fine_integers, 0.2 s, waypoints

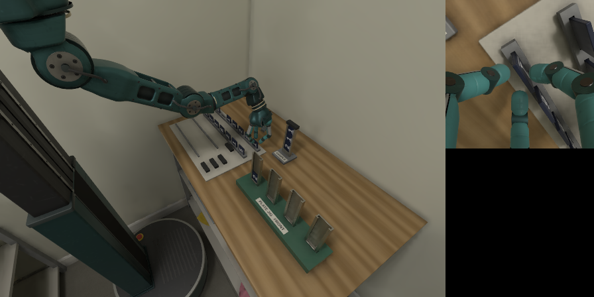R 625 3 911, -10 0 -100, -55 84 5, 24, tips 0 -20 152, 17 10 152, -18 10 152. Base. Camera 191 -587 1551, 29 66 -69, 89 -45 -5
62513,316,91125,8712,-29181,-362,2384,0,-2023,15213,1722,994,15239,-1780,1028,15215,0,0,0

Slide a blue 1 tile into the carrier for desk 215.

62506,318,89943,8721,-29190,-356,598,0,-1120,15216,899,450,15248,-951,580,15229,0,0,2
